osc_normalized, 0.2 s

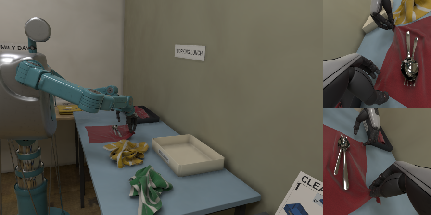R 560 -124 52, 0 0 -100, 71 71 0, 0, tips 13 39 126, 23 49 125, 6 52 127. L 566 99 39, -1 0 -100, -68 73 0, 49, tips 14 -15 123, 22 -79 126, 3 -78 126. Base. Camera 165 -1489 551, 38 89 -24, 92 -38 5

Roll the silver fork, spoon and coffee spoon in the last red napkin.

[0.000, 0.000, 0.000, 0.000, 0.000, 0.000, 1.00, 0.000, 0.000, 0.000, 0.000, 0.000, 0.000, 0.000, 0.000, 0.000, 0.013, -0.019, -0.026, -0.001, 0.001, -0.023, 0.01, 0.002, -0.004, 0.006, 0.000, 0.000, 0.000, 0.000, 0.000, 0.000, 0.000, 0.000, 0.000]
